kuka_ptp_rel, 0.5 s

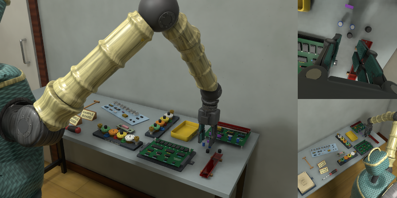R joints 156 38 -21 104 -34 -41 -4, 600 -637 78, 1 0 -100, -12 -99 0, 38. Torso joints 547. Base. Camera -483 -908 715, 82 43 -38, 46 -89 0

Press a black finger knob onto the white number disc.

PTP_REL {A1 -2.44, A2 -0.25, A3 -0.29, A4 0.00, A5 1.43, A6 2.52, A7 3.38}
GRIP(21.6)
